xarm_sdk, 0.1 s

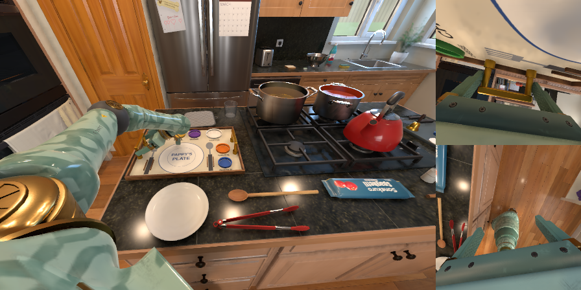R 412 -294 248, 0 -1 -100, -34 -94 1, 110. L 372 664 46, -56 66 -50, -76 -65 -2, 103. Base. Head 37 39. Camera 122 50 505, 62 47 -63, 60 -80 0
right.set_servo_cartesian([412.4, -294.0, 248.3, 179.6, 0.0, -19.9])
right.set_gripper_position(850)
left.set_servo_cartesian([372.4, 664.0, 46.3, -178.2, 60.2, -48.0])
left.set_gripper_position(794)
base.move(0.0, 0.0, 0.0)
head.move(37.0, 39.0)

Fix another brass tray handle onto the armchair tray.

right.set_servo_cartesian([413.0, -293.0, 248.1, 179.6, 0.0, -19.9])
left.set_servo_cartesian([372.7, 663.9, 37.1, -178.3, 59.7, -48.1])
left.set_gripper_position(717)
base.move(0.1, -0.1, 0.0)
